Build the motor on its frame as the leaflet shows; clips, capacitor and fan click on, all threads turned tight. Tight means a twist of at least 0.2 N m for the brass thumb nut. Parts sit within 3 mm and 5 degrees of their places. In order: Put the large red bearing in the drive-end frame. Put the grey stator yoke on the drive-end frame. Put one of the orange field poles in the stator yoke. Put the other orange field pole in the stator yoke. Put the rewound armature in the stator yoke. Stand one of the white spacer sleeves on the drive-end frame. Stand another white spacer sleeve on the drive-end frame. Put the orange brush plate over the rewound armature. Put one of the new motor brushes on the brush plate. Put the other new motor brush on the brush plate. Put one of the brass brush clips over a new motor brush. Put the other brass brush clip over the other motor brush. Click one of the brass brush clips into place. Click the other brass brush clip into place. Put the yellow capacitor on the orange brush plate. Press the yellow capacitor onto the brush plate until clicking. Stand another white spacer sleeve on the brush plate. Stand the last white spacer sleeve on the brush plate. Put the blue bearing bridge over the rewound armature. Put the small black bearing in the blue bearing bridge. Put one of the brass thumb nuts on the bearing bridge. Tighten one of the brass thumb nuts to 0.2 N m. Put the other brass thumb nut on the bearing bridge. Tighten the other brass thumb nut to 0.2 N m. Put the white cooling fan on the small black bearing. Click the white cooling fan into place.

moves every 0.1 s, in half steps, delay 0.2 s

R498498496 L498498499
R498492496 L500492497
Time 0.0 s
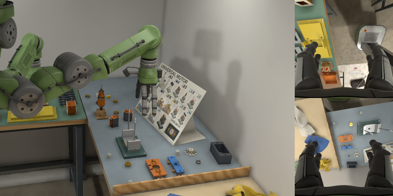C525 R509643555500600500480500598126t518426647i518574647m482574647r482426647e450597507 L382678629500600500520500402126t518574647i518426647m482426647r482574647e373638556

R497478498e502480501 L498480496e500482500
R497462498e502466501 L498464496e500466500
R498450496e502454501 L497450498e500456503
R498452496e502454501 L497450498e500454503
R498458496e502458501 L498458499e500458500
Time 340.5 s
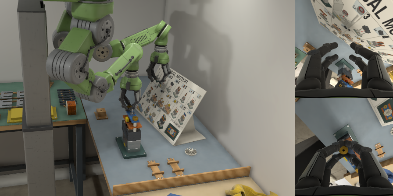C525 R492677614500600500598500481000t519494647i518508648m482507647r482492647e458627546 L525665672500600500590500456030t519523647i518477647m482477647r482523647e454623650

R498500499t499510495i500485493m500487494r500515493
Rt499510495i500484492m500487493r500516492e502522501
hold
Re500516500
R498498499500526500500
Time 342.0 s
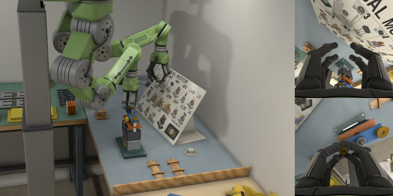C525 R492677614500600500465500406000t519496646i518504646m482506646r482496646e459636548 L525665672500600500590500456030t519523647i518477647m482477647r482523647e454623650

R498500499500618500500t500513493e502498501
R500498497500618500500m500482491e502500501
R500498497500618500500e502500501
R500500497498620499500e502498501
R500498497498620499500e502496501
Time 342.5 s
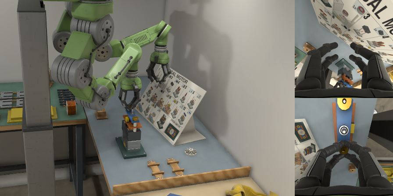C525 R492677614500600500401500487000t519497646i518504646m482506646r482496646e459637548 L525665672500600500590500456030t519523647i518477647m482477647r482523647e454623650

R500498497500618500500i500482490m500481490e502500501
R500500497500618500500e500502500
R498498499500620500500m500484491e500500500
R498498499500620500500e500498500
R498498499500620500500m500483491e500500500
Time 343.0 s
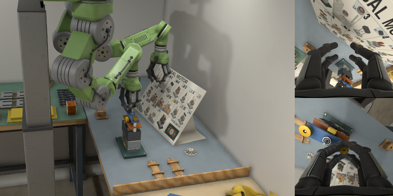C525 R492677614500600499442500582000t519497646i518504646m482505645r482498646e459636548 L525665672500600500590500456030t519523647i518477647m482477647r482523647e454623650

R498498499500620500500e500500500
R498498499500620500500e498500499
R498498499500618500500e498502499
R498498499500618500500t499511494i500484491m500485492r500515492
R498498499500620500500t499502498i500494496m500495497r500504497e500512503
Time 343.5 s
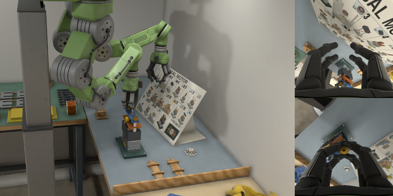C525 R492677614499600500545500589000t519497646i518504646m482505645r482498646e459637548 L525665672500600500590500456030t519523647i518477647m482477647r482523647e454623650

R498498499500594500500t499492500i500506499m500506500r500492500
R500496497500548500500t500489501i500511501m500510501r500488501
R500494497501488498500t500489501i500513502m500511502r500486502
R497496498500428500500t500493501i500511502r500488502
R497498498500392500500t500498500i500504501m500502501r500496501
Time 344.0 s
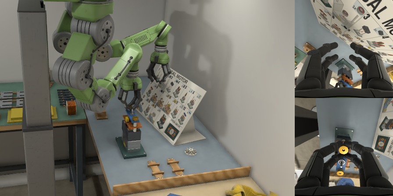C525 R492677614500600501587500550009t519486647i518512646m482513646r482488646e459638548 L525665672500600500590500456030t519523647i518477647m482477647r482523647e454623650

R498498499500382500500t500501500i500499500r500501500
R498500499501382498500i500498500m500499500r500502500
R498500499500382500500
R498500499500382500500
R498498499500382500500
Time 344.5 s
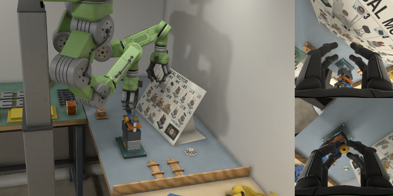C525 R492677614499600500491500600013t519486647i518515647m482515647r482485647e459633547 L525665672500600500590500456030t519523647i518477647m482477647r482523647e454623650

R498498499500382500500
R498500499500380500500e498490499
R498500499500380500500e500498500
R497498500502380501500e500500500
R497498500502382501500e500500500
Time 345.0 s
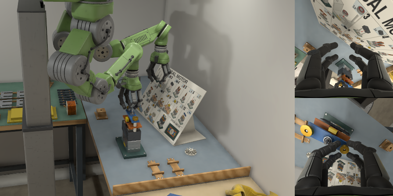C525 R492677614500600499408500539013t519486647i518515647m482515647r482485647e459630547 L525664672500600500590500456030t519523647i518477647m482477647r482523647e454624650

R498500499500382500500e500504500
R498500499501380498500e500502500
R498498499501380498500e498498499
R497498498500382500500e498500499
R498500499500382500500e500502500
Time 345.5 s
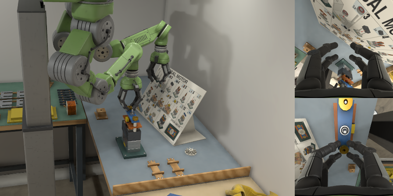C525 R492677614500600500416500445013t519486647i518515647m482515647r482485647e459630547 L525664672500600500590500456030t519523647i518477647m482477647r482523647e454624650

R498500499500380500500e500500500
R498498499500380500500e498498499
R498498499500382500500e500502500
R498500499502382501500e500502500
R498500499502380501500t500505500i500495500m500494500r500506500e498498499
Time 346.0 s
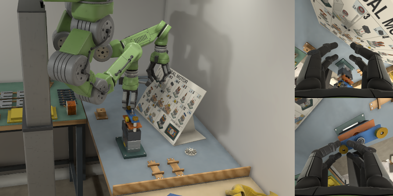C525 R492677614501600500509500400013t519486647i518515647m482515647r482485647e458630547 L525665672500600500590500456030t519523647i518477647m482477647r482523647e454624650

R498498499500380500500e500500500
R498500499501382498500t500505500i500494500m500494500r500506500e500502500
R498502499500382500500t500505500i500494500m500494500r500506500e498500499
R498502499500406500500t500505500i500494500m500495500r500506500
R498502499500452500500t500502499i500495498m500495498r500505498
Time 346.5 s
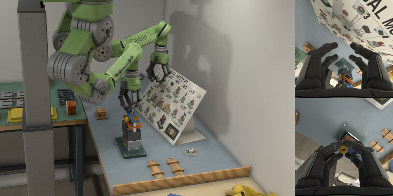C525 R492677614500600500592500461001t519492647i518509647m482508647r482492647e458630546 L525664672500600500590500456030t519523647i518477647m482477647r482523647e454624650

Rt500507496i500488494m500488494r500513493
Rt500509495i500485492m500485492r500516491
hold
R498498499500526500500r500515493
R498498499500572500500
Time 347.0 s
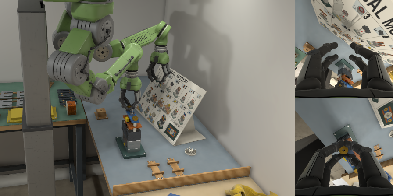C525 R492677614500600500598500481000t519494646i518506646m482505646r482494646e458629546 L525665672500600500590500456030t519523647i518477647m482477647r482523647e454624650

R498498499500606500500
R498498499500618500500t499509496i500486493r500515493
R498500499500620500500t499509496i500486493m500483492r500517491
R498500499498620499500t499511495i500484492m500484492r500517491
R498498499498620499500t500512494i500484491m500483491r500518490
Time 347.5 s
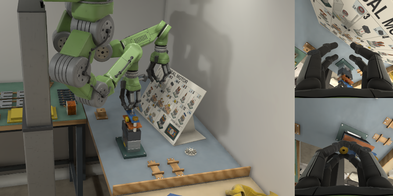C525 R492677614500600500548500412000t519495646i518503645m482503645r482496646e459634547 L525665672500600500590500456030t519523647i518477647m482477647r482523647e454624650

R498498499500620500500i500483491e502508504
R498500499500618500500e500500500
R498500499498618499500m500482490e502498501
R500498500498620499500e500500503
R501498498500620500500e502498501
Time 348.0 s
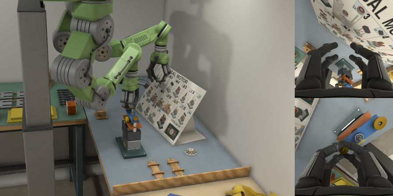C525 R492677614500600500445500416000t519495646i518503645m482504646r482497645e459636548 L525665672500600500590500456030t519523647i518477647m482477647r482523647e454623650

R501498498500620500500e500498500
R500498497498620499500e500498500
R500500497498620499500e500500500
R500500497500618500500e500500500
R500498497500618500500e500500500
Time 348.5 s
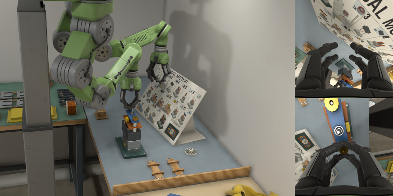C525 R492677614500600499401500510000t519496646i518503645m482504646r482497645e459636548 L525665672500600500590500456030t519523647i518477647m482477647r482523647e454623650

R500498497500620500500e500498500
R500498497498620499500e500498500
R500498497498620499500e500500500
R500498497500620500500e500502500
R500498497500620500500e498502499
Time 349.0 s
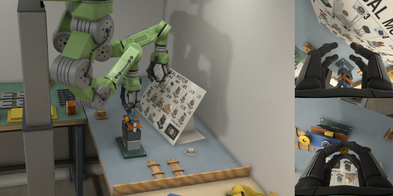C525 R492677614500600499463500593000t519496646i518503645m482505646r482497645e459636548 L525665672500600500590500456030t519523647i518477647m482477647r482523647e454623650

R500498497500620500500r500517491e498500499
R498498499500620500500e498500499
R498498499500620500500t499510495i500486492m500483491r500514492
R500498497500618500500t499502498i500496497m500493496r500504497e502510501
R500498497500594500500t499493500i500507500m500505499r500492500
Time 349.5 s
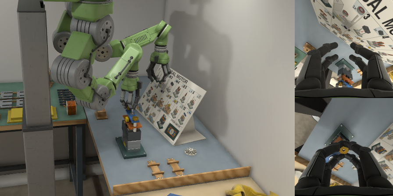C525 R492677614499600500565500576000t519495646i518503645m482505646r482498645e459637548 L525665672500600500590500456030t519523647i518477647m482477647r482523647e454624650

R498496499500548500500t500491501i500512502m500510501r500488502
R498494499501488498500t500490501i500513502m500511501r500487502
R498496496500428500500t500494501i500511502m500508501r500490502
R497500498500392500500t500498501i500504501m500503501r500495501
R497500498500382500500i500500501m500500501r500499500
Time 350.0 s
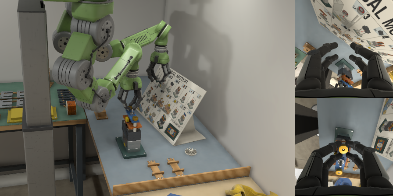C525 R492677614499600500578500562014t519485646i518515646m482515646r482485646e459637548 L525665672500600500590500456030t519523647i518477647m482477647r482523647e454624650

R498500499500382500500t500501500i500498500m500499500r500502500
R498498499500380500500r500502500
R498498499500380500500e496472495 Le500502500
R498498499502382501500
R498500499502382501500e500490497
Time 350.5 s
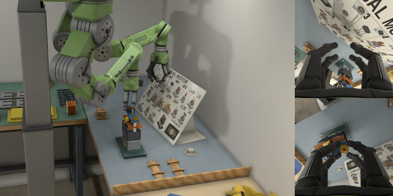C525 R492677614499600499482501598013t519485647i518515647m482514647r482485647e459631547 L525665672500600500590500456030t519523647i518477647m482477647r482523647e454624650

R498500499501380498500
R497498500501380498500e500502500
R497498500500380500500
R498500499500382500500e502502501
R498498499500382500500e500502500
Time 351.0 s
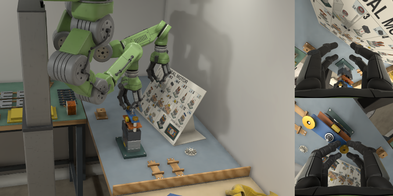C525 R492677614500600499404500529013t519485647i518515647m482514647r482486647e459629547 L525665672500600500590500456030t519523647i518477647m482477647r482523647e454624650

R498500499500380500500e500508500 Le500498500
R498498499500380500500
R498500499500380500500
R497498498500382500500
R497500498502382501500
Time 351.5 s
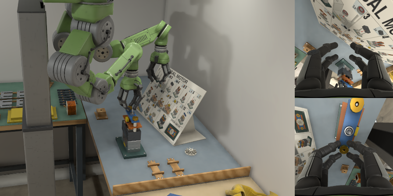C525 R492677614500600499430500429013t519485647i518515647m482514647r482486647e459628547 L525664672500600500590500456030t519523647i518477647m482477647r482523647e454624650

R498500499502380501500
R498500499501380498500
R498498499501380498500
R498498499500382500500t500505500i500495500m500495500r500505500
R498498499500382500500
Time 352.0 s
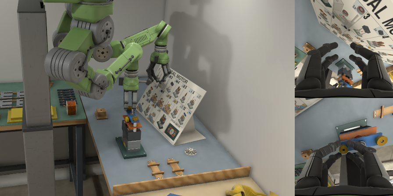C525 R492677614501600500540500408013t519486647i518514647m482514647r482486647e458624545 L525665672500600500590500456030t519523647i518477647m482477647r482523647e454624650

R498500499500380500500t500505500i500494500m500495500r500506500
R498502499502380501500t500505500i500494500m500495500r500506500
R498502499502406501500t500505500i500494500m500495500r500506500
R498502499500452500500t500501499i500498499m500498499r500502499
Rt500506497i500490495m500490496r500510495
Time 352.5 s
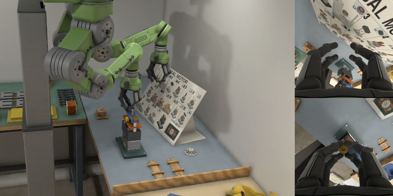C525 R492677614500600501598500480000t519493647i518508648m482507647r482493648e458624545 L525665672500600500590500456030t519523647i518477647m482477647r482523647e454624650

Rt500510495i500484492m500485493r500516492
hold
R498498499500526500500
R498498499500572500500
R498498499500606500500
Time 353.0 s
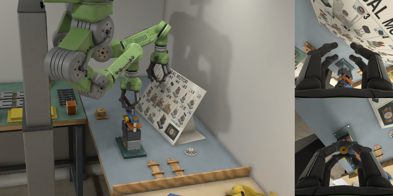C525 R492677614500600500597500475000t519495646i518506646m482506646r482494646e458624546 L525665672500600500590500456030t519523647i518477647m482477647r482523647e454624650

R498500499500616500500i500485493m500486493
R498500499500618500500t499509496i500486493m500484492r500516492
R498498499498618499500t499511494i500484491m500482490r500518490
R498498499498618499500t499512494i500483491m500481490r500519490
R497500500498616499500
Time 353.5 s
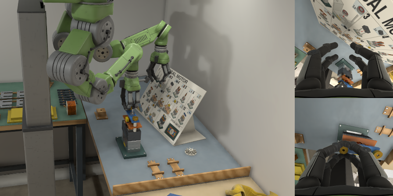C525 R492677614500600500529500404000t519495646i518503645m482506646r482495646e458630546 L525664672500600500590500456030t519523647i518477647m482477647r482523647e454624650

R498500499500616500500
R500498500500618500500
R500498500500618500500
R498498499498618499500e502508504
R500498497498618499500e500498500
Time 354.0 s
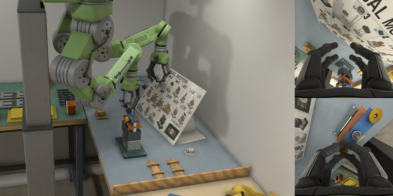C525 R492677614500600500430500428000t519496646i518503645m482504645r482497645e459636548 L525665672500600500590500456030t519523647i518477647m482477647r482523647e454624650

R500500497500618500500e500496500
R500500497500618500500r500517491e500498500
R500498497500616500500e500498500
R500500497500618500500e502502501
R500500497500618500500i500482490e500502500
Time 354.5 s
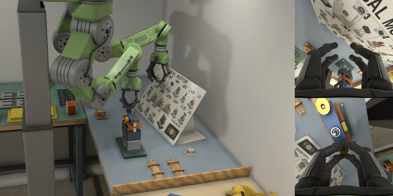C525 R492677614500600500404500527000t519496646i518503646m482505646r482497645e459636548 L525665672500600500590500456030t519523647i518477647m482477647r482523647e454624650

R500498497500618500500e500500500
R500498497500618500500e500498500
R498500499500618500500e500500500
R498500499500618500500e500502500
R500498497500618500500e500500500
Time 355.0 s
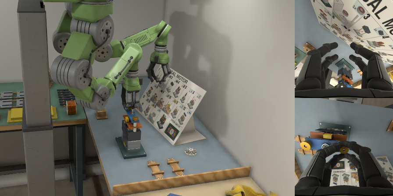C525 R492677614499600500488500599000t519495646i518503646m482505646r482498645e459636548 L525665672500600500590500456030t519523647i518477647m482477647r482523647e454624650

R500498497500618500500e500500500
R498498499500618500500t500511494i500485492m500484491r500514492
R500498497500616500500t500503498i500495497m500493496r500504497
R500498497500592500500t500494500i500507500m500505500r500492501e502512504
R498498499500548500500t500490501i500512501m500509501r500488501
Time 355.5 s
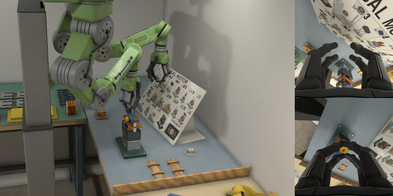C525 R492677614499600501574500567000t519495646i518503645m482505646r482498645e459639549 L525665672500600500590500456030t519523647i518477647m482477647r482523647e454624650

R497496498500490500500t499489501i500514502m500511502r500487502
R498496496500434500500t500494501i500512502m500508501r500489502
R497498498500400500500t500499500i500504501m500503500r500495501
R498498499500390500500i500499500r500499500
R498498499500390500500r500502500
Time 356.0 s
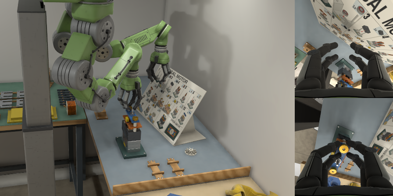C525 R492677614499600500551500586016t519485647i518517647m482515647r482483647e459637548 L525665672500600500590500456030t519523647i518477647m482477647r482523647e454624650

R498500499500390500500
R498500499500390500500
R498498499502390501500
R498498499502390501500
R498500499501390498500e498492499
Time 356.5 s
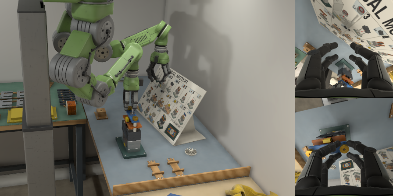C525 R492677614499600500464500593013t519485647i518515647m482515646r482485647e459632547 L525665672500600500590500456030t519523647i518477647m482477647r482523647e454624650

R497500500501390498500t500495500i500506500m500505500r500494500e500502500
R498502499500390500500t500492500i500508500m500508500r500492500
R498502499500414500500e500498500
R498502499500458500500
R498500499500488500500
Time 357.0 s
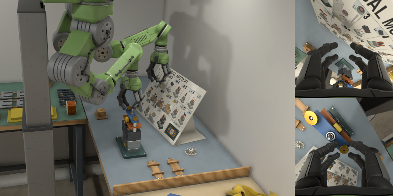C525 R492677614500600499403500526027t519478647i518521647m482521646r482479647e459630547 L525665672500600500590500456030t519523647i518477647m482477647r482523647e454624650

R498498499
hold
R499500502
R500500507
R500500513
R499500514
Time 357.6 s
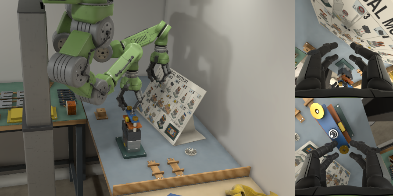C525 R492677614500600499402500521029t519477647i518523647m482523647r482478647e459630548 L525665672500600500590500456030t519523647i518477647m482477647r482523647e454624650

R500500513
hold
R499500502
R499500502
R500500503
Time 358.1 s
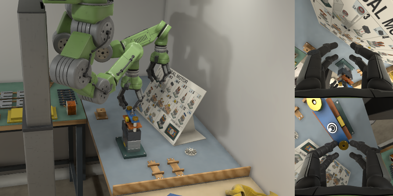C525 R493677617500600499402500521029t519477647i518523647m482523647r482478647e460631550 L525665672500600500590500456030t519523647i518477647m482477647r482523647e454624650

R500498503
R499498502
R499500502
Rt500505500i500495500m500495500r500506500
hold
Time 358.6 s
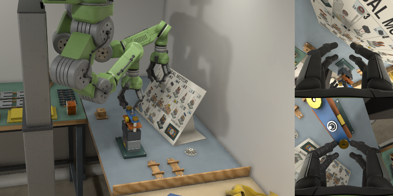C525 R493677618500600499402500521029t519477647i518523647m482523647r482478647e461631551 L525665672500600500590500456030t519523647i518477647m482477647r482523647e454624650

R498498499t500505500i500495500m500495500r500506500
Rt500501500i500499500m500495500r500506500
Rm500495500r500506500
Rt500500499m500495500r500506499
Rm500495500r500506499
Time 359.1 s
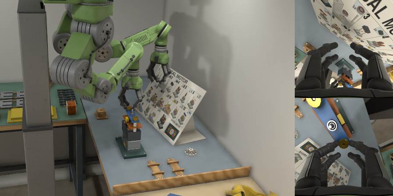C525 R493677619500600499402500521023t519481647i518520647m482516647r482486647e461631551 L525665672500600500590500456030t519523647i518477647m482477647r482523647e454624650

Rm500495500r500506500
Rm500495500
Rm500495500r500505500
Rm500495500
Rt500505498i500490496m500492496r500508496
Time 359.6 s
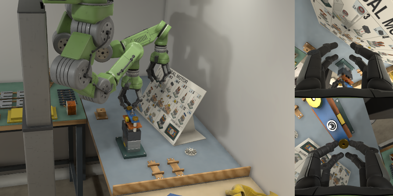C525 R493678619500600499402500521024t519480646i518520647m482509647r482493647e461631551 L525665672500600500590500456030t519523647i518477647m482477647r482523647e454624650

Rt500518493i500472488m500476486r500525485
Rt500529486i500459476m500463472r500538471
R501498498500512500500t500531483i500456471m500460468r500541466
R504498498500534500500t500531482
R505498496501542498500m500460469
R502498497501534498500t500530483r500540468
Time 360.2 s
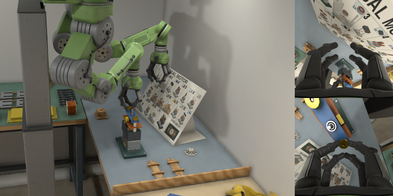C525 R494678618499600499405500531018t519483645i518517646m482506645r482497645e461632551 L525665672500600500590500456030t519523647i518477647m482477647r482523647e454624650

R501498498500524500500i500456471
R501498498499518502500
R500498497500518500500
R500498497500518500500
R502498497500526500500
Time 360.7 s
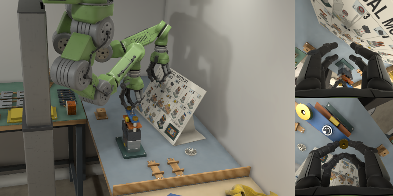C525 R495678618499600500415500553018t519483645i518517646m482506645r482497645e461633551 L525665672500600500590500456030t519523647i518477647m482477647r482523647e454624650

R504498495498542499500
R504498495498544499500
R501498496500532500500
R501498496500522500500
R500498497500518500500
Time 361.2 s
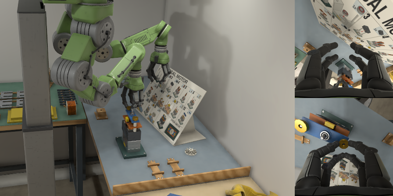C525 R495678617499600500435500576018t519483645i518517646m482506645r482497645e461635551 L525665672500600500590500456030t519523647i518477647m482477647r482523647e454624650

R500498497500518500500
R500498497500518500500
R500498497500518500500
R500498497500518500500
R500498497500520500500
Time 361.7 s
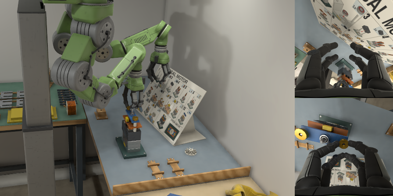C525 R496678616499600500448500586018t519483645i518517646m482506645r482497645e461636551 L525665672500600500590500456030t519523647i518477647m482477647r482523647e454624650

R500498497498520499500
R500498497500518500500
R500498497500518500500
R499498494500526500500
R500498493500542500500e498494496
